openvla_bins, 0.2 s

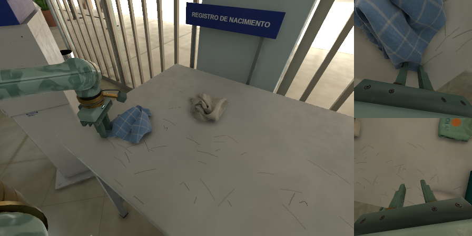R 341 122 213, 8 47 88, 98 14 -17, 40. L -243 43 566, 1 74 67, -11 67 -74, 26. Base. Head 35 42. Camera 426, 0 -74 -67

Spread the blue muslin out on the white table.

128 128 128 128 128 128 92 127 128 128 128 128 128 52 128 128 128 128 128
